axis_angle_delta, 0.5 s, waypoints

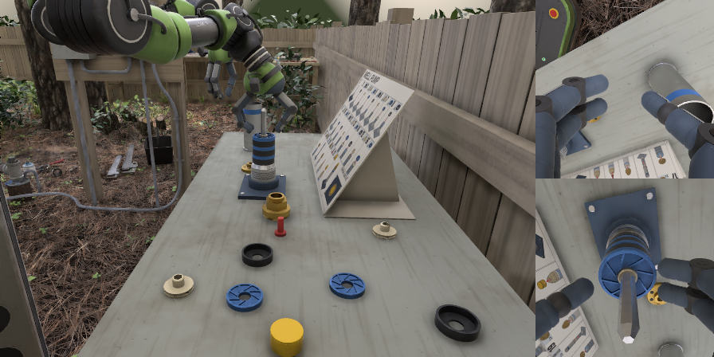R 462 -84 148, 0 -2 -100, -72 70 -1, 51, tips 0 -34 131, 12 34 134, -12 34 134. L 522 221 192, 0 0 -100, 94 34 0, 29, tips 0 24 145, 12 -23 147, -12 -23 146. Base. Camera -17 -781 365, 53 76 -37, 82 -57 1

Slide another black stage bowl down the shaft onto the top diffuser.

right position: -2.4 -16.1 0.2; rotation: 0.10 0.05 -0.99 5.1; gripper: 7.6; thumb: 0.0 -1.3 1.4; index: 0.0 1.2 1.3; middle: 0.0 1.2 1.2
left position: -0.1 -0.1 0.0; gripper: 2.9; thumb: 0.0 0.1 0.0; index: 0.0 -0.1 0.0; middle: 0.0 -0.1 0.0
base: 0.0 0.0 0.0
